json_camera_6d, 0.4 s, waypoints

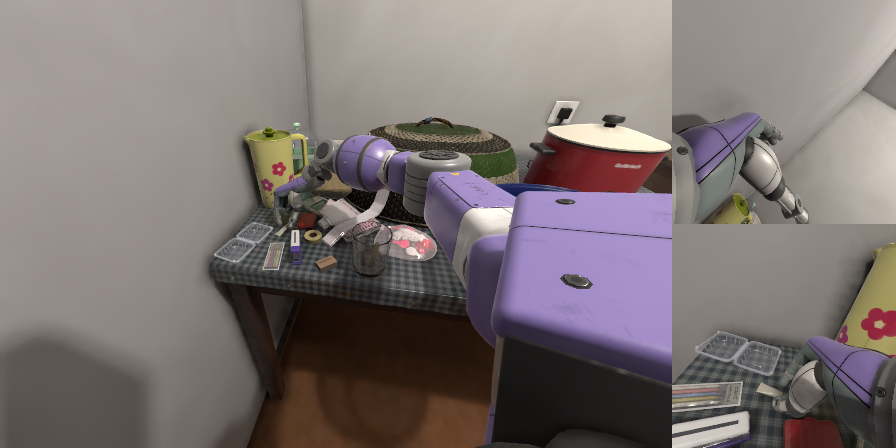R -143 -5 678, -17 95 26, -91 -25 33, 8, tips 15 30 125, 16 63 126, 6 44 74, -10 40 66. L -232 -197 77, 64 -56 52, 76 58 -30, 96, tips 15 12 123, 21 -106 124, 4 -106 125, -13 -107 122. Camera 408, 0 -82 -57
{"right": {"position": [-0.143, -0.005, 0.678], "rotation": [-0.380, 0.179, -0.907, -0.909, -0.250, 0.332], "gripper": 0.008, "thumb": [0.015, 0.030, 0.125], "index": [0.016, 0.063, 0.126], "middle": [0.006, 0.044, 0.074], "ring": [-0.010, 0.040, 0.066]}, "left": {"position": [-0.232, -0.197, 0.077], "rotation": [0.140, -0.586, -0.798, 0.756, 0.583, -0.296], "gripper": 0.096, "thumb": [0.015, 0.012, 0.123], "index": [0.021, -0.106, 0.124], "middle": [0.004, -0.106, 0.125], "ring": [-0.013, -0.107, 0.122]}}

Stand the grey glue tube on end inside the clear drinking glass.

{"right": {"position": [-0.143, 0.002, 0.684], "rotation": [-0.382, 0.179, -0.907, -0.909, -0.251, 0.333], "gripper": 0.008, "thumb": [0.015, 0.030, 0.125], "index": [0.015, 0.063, 0.126], "middle": [0.006, 0.044, 0.074], "ring": [-0.010, 0.040, 0.066]}, "left": {"position": [-0.232, -0.197, 0.077], "rotation": [0.139, -0.586, -0.798, 0.757, 0.583, -0.296], "gripper": 0.096, "thumb": [0.015, 0.012, 0.123], "index": [0.021, -0.106, 0.124], "middle": [0.004, -0.106, 0.125], "ring": [-0.013, -0.107, 0.122]}}
